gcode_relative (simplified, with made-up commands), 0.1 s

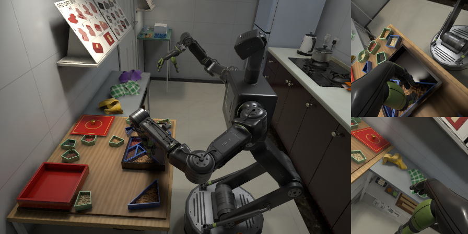R 422 -413 241, 0 0 -100, 100 0 0, 96, tips 15 -12 123, 21 106 124, 4 106 125, -13 107 122, -28 104 102. L 456 213 90, 1 25 -97, 19 95 25, 14, tips 15 -32 124, 24 -61 125, 6 -61 125, -10 -41 62, -21 -40 57. Base. Camera 344 1011 798, 1 -84 -54, -100 -4 4

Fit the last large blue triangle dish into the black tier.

T2 G91 G1 X-0.5 Y8.4 Z0.7 A0.3 B0.3 C8.2 S14.2
